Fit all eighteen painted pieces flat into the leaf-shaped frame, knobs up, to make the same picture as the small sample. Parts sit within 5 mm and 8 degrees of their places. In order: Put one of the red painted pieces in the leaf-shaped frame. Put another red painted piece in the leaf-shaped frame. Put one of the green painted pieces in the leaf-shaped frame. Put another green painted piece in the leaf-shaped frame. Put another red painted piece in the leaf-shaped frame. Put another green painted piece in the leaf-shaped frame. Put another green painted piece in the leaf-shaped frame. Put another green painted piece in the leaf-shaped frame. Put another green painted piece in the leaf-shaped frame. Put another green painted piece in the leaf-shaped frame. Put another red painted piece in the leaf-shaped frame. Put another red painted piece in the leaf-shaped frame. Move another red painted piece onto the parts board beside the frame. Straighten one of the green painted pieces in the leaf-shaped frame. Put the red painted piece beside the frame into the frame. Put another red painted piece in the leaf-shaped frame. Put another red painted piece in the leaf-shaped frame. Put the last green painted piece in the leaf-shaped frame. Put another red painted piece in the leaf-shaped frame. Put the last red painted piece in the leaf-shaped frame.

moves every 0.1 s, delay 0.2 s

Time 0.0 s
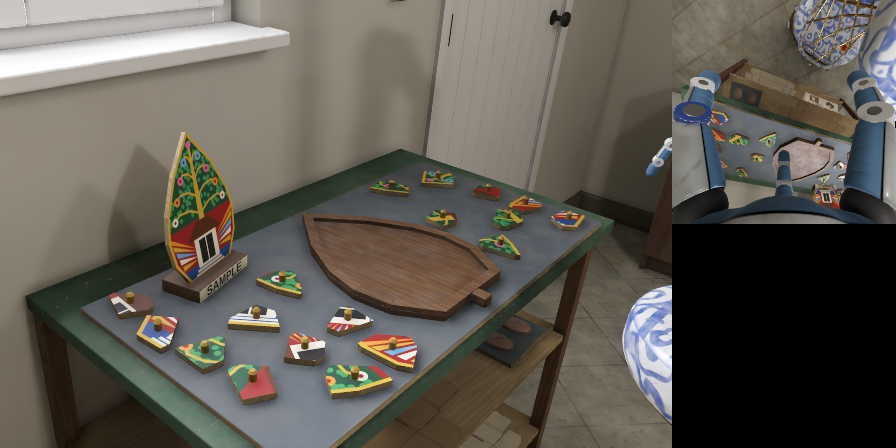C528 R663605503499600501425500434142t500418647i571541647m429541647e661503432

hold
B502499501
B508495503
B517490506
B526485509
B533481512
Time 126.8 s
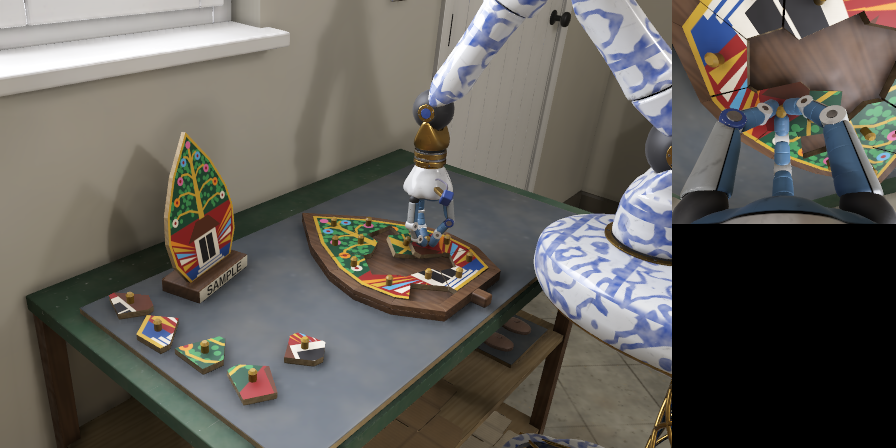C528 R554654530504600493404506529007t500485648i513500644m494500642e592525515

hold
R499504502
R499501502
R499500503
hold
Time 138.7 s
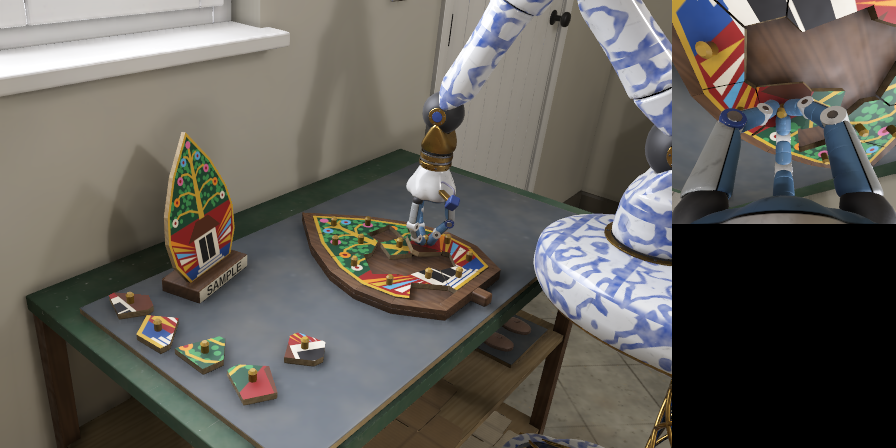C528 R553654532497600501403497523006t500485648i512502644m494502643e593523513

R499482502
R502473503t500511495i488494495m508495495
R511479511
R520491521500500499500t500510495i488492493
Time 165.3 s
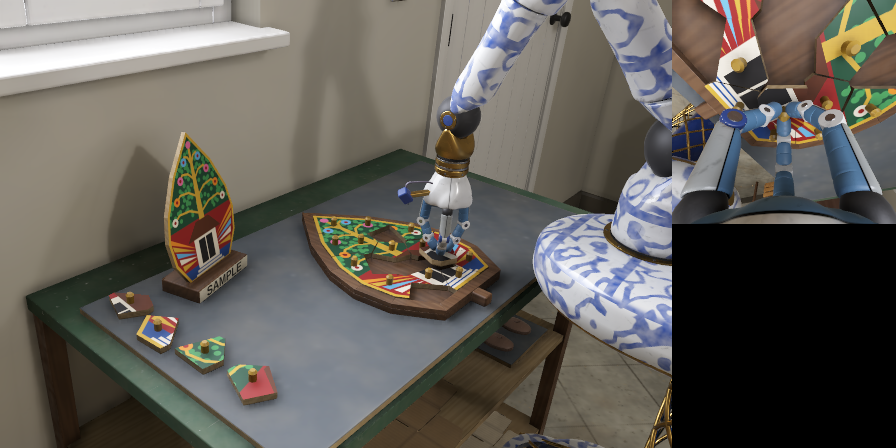C528 R560652519500600500512500599007t500489646i510505646m489506647e593519495

R499500498500499500500
R500501498
R500505499
R500508500
R500508500
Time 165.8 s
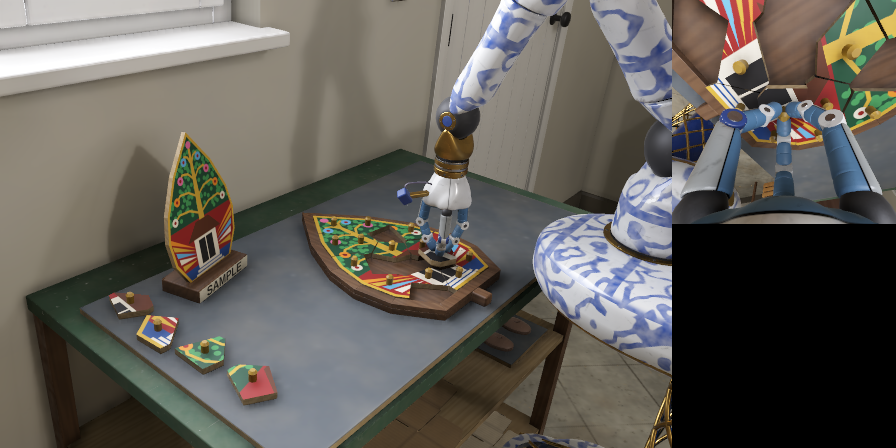C528 R559652518500600500511500599007t500489646i510505646m489506647e592519495

R501508500
R501507500t500506498m511491493
R501506500t500505498m511492493
hold
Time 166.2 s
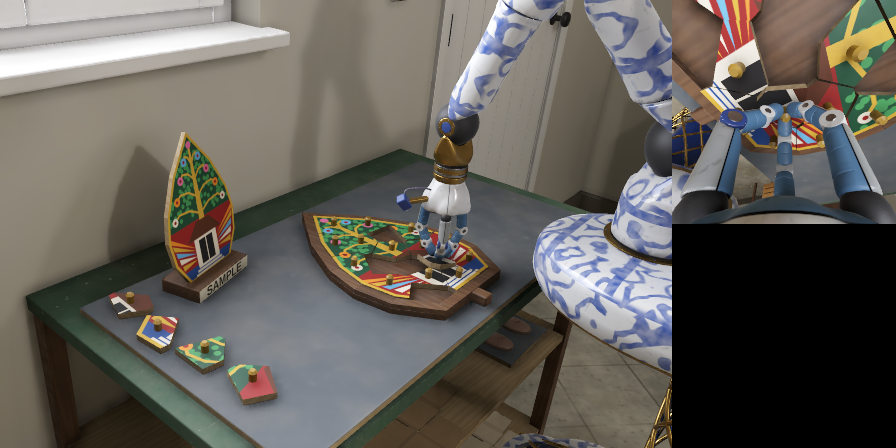C528 R559654518500600500511500599007t500491645i510507646m489507647e590521496

hold
R501503500
R501500500
R502499501
hold
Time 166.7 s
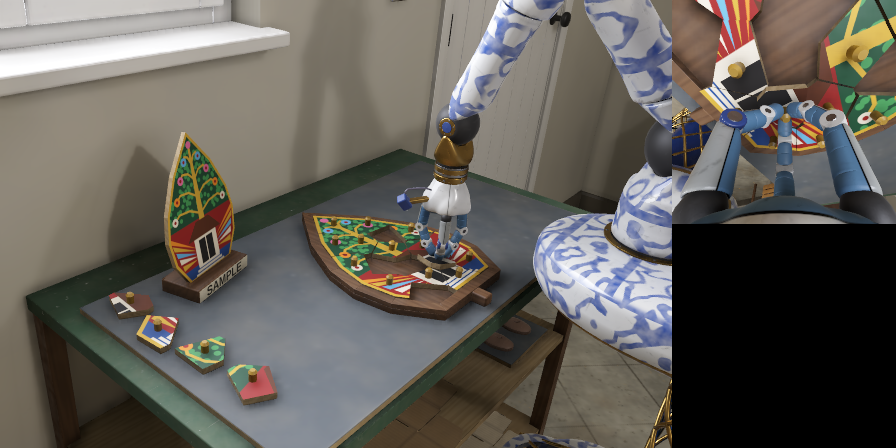C528 R559655518499600500511500599007t500491644i510507646m489507647e591521496

R501500501
R500501501t500508496
R500502501
R500502501
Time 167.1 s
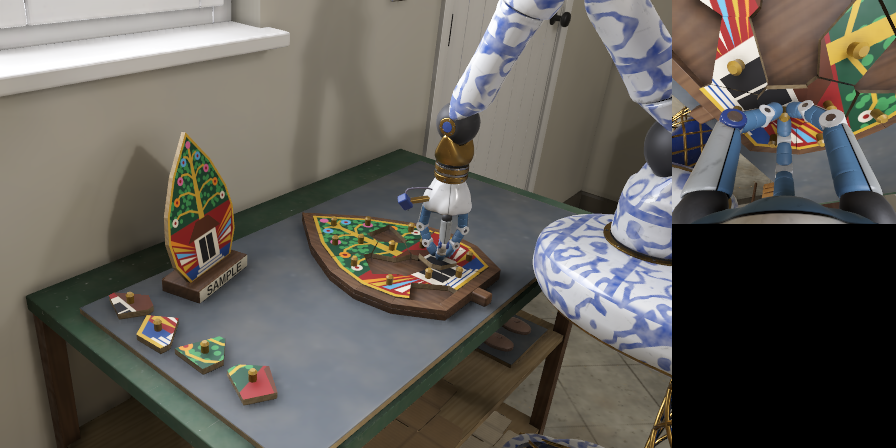C528 R560654518500600500511500599007t500489646i510506646m489506647e591521496

R500503500
R500504500
R500502499
hold
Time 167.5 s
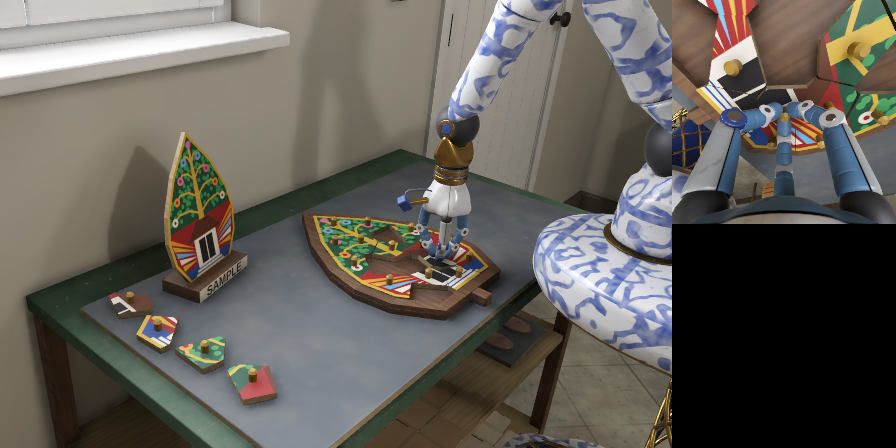C528 R560656519500600500511500599007t500489646i510506646m489506647e590522497

R500500499i490494495m510494495
R500500499
R500500499
hold
hold
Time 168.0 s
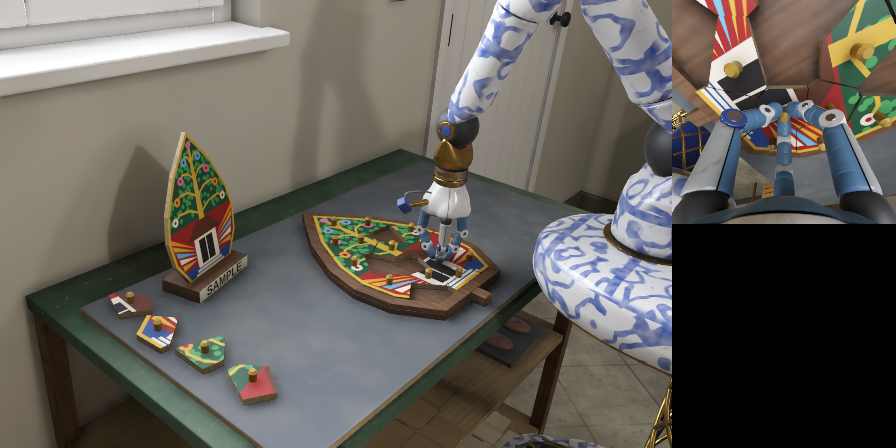C528 R560656518500600500511500599007t500489646i510506646m489506647e589522496

Rt500504498i495497497m505497497
Rt500499500i499500500m501500500
Ri501500500m499500500
Rt500499500i501501500m499501500
Rt500498500i502501500m498501500
Rt500497500i502501500m497501500
R500500500t500498500i503501500m497501500
hold
R500497500t500496500i506504500m495503500
R500492500t500494500
